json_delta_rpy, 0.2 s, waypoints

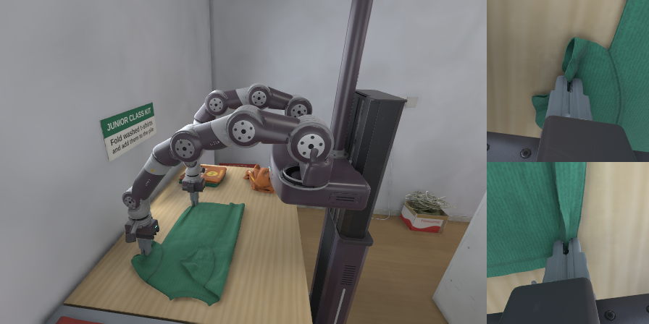R 493 -147 15, 0 0 -100, 100 0 0, 4. L 568 173 17, 1 0 -100, -100 1 -1, 4. Base. Camera 159 764 647, 11 -91 -40, -99 -12 2

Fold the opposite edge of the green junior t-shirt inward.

{"right": {"position": {"x": -2.8, "y": -0.3, "z": 7.0}, "rotation": {"roll": 0.3, "pitch": -2.4, "yaw": 0.0}, "grip": 0.01}, "left": {"position": {"x": -4.2, "y": 0.3, "z": 21.7}, "rotation": {"roll": -0.1, "pitch": -1.7, "yaw": 0.0}, "grip": 0.01}}
